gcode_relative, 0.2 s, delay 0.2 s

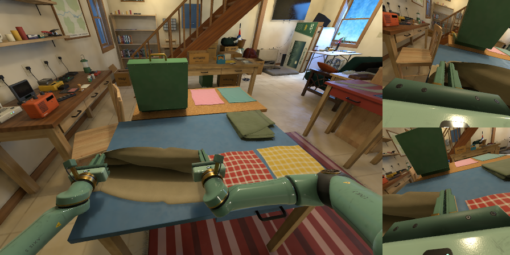R 573 -221 901, 98 -17 -10, -17 -99 -1, 3. L 717 174 879, 98 -18 -12, -18 -98 0, 10. Base. Head -20 34. Camera 174 -30 1332, 77 -28 -57, -34 -94 0

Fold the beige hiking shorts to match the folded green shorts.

T1 G91 G1 X-17.8 Y3.4 Z-15.5 A0.3 B3.2 C0.1 S0.0
T2 G91 G1 X-8.3 Y1.6 Z-7.6 A0.8 B3.5 C0.0 S5.0
